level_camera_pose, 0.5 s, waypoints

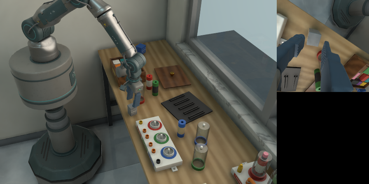R -55 905 1099, -13 98 18, -53 -22 82, 45. Base. Camera 1000, -1 62 79, 100 1 0
R486726525487598518447478582045 B500500500

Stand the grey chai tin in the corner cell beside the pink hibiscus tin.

R486734524487598518448478583045 B499500500
